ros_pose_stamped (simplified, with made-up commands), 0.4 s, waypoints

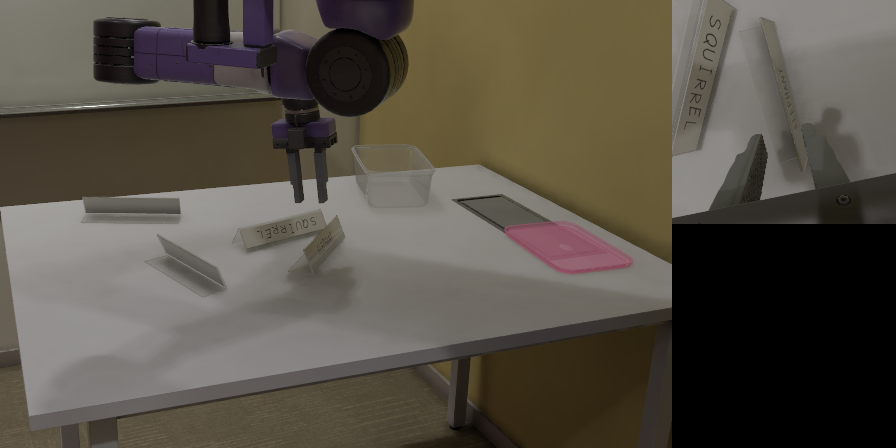R 510 -321 125, -12 0 -99, -99 -4 12, 36. Camera -101 1165 645, 33 -88 -34, -93 -36 3
pose: {position: {x: 0.5096, y: -0.3210, z: 0.1255}, orientation: {x: 0.720, y: -0.691, z: -0.043, w: 0.044}}
gripper: {position: 0.0359}

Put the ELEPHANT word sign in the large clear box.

pose: {position: {x: 0.5048, y: -0.3007, z: 0.0814}, orientation: {x: 0.728, y: -0.666, z: -0.053, w: 0.150}}
